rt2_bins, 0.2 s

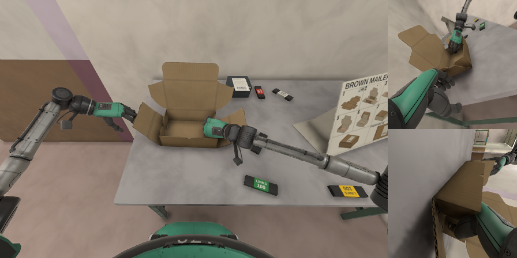R 544 -83 806, 82 -9 -57, 5 99 -9, 0, tips 13 42 122, 16 54 126, 4 52 126, -12 49 121, -27 49 109. L 503 277 852, 6 -21 -98, -26 94 -22, 46, tips 15 -16 125, 21 -78 126, 4 -77 125, -13 -78 121, -27 -80 109. Base. Head 0 46. Camera 119 1 1318, 63 0 -78, 0 -100 0

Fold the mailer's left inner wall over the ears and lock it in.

0 128 128 128 128 128 128 255 128 128 128 128 128 128 128 128 128 128 128 128 128 128 128 128 110 135 130 128 123 131 128 128 128 128 128 128 128 128 128 128 128 128 128 128 128 128 128 128 128 128
